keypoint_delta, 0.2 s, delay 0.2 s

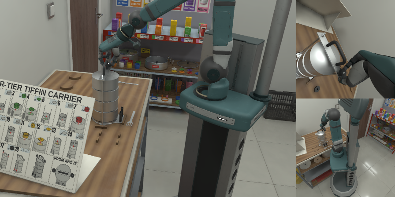R -143 474 1269, -5 95 29, -99 0 -16, 10, tips 15 28 124, 15 64 125, 6 43 72. Base. Camera 1620, 3 45 90, 100 -6 0

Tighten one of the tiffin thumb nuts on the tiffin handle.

R501496551487508391511508417t504517495i503484495m500500496 B500500500
